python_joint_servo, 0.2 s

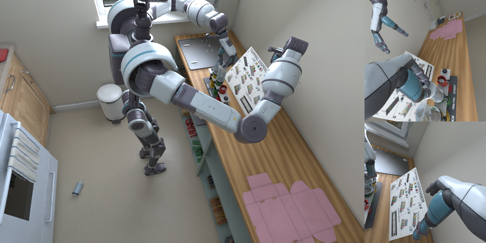R joints 79 48 -53 97 83 -77 -8, 724 -194 1230, 1 -1 -100, 64 77 0, 119, tips 21 -14 152, 30 130 154, 6 130 155. L joints 84 47 -76 124 73 -62 19, 538 7 1134, 0 -1 -100, -51 86 -1, 8, tips 22 -37 153, 30 -64 155, 6 -66 153. Torso joints 562. Base. Camera -134 -870 2012, 24 51 -83, 94 -34 7
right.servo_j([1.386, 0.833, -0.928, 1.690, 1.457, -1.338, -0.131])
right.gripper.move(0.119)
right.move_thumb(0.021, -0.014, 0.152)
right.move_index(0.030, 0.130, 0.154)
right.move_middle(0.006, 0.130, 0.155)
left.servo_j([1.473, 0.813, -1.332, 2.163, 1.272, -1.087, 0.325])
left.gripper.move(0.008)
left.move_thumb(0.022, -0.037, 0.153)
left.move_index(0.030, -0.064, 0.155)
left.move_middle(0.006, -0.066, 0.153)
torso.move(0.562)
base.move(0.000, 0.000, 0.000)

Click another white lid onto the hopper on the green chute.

left.gripper.move(0.000)
left.move_thumb(0.023, -0.045, 0.151)
left.move_index(0.030, -0.056, 0.152)
left.move_middle(0.006, -0.065, 0.153)
